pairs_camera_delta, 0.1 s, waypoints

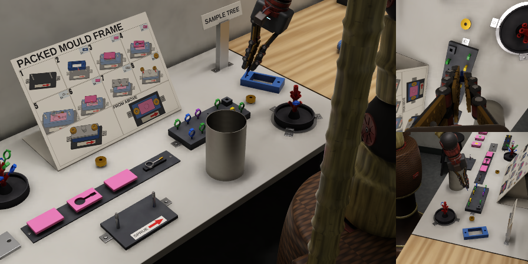R 145 -188 1531, -29 73 62, 82 52 -23, 7. Camera 1739, -1 -81 -59

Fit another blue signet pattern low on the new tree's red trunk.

position x=+43 y=+0 z=-2 rotation rx=+0.7 ry=-1.9 rz=-0.1 grip=-7
